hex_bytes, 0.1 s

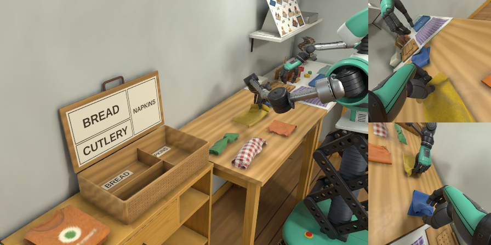R 630 767 1993, -2 100 1, -99 -2 -16, 31, tips 15 24 124, 21 69 126, 4 70 125, -12 70 121, -27 72 109. L 441 867 1846, 1 100 2, -68 2 -74, 0, tips 16 -42 124, 21 -56 126, 3 -50 125, -13 -47 121, -27 -49 109. Base. Camera 1712, 0 46 89, 100 0 0

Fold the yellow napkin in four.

800800800800800800AEB80080080080080080080080080080080080080080080080180A7DD800800800FFF800800800800800800800800800800800800800800800800800800
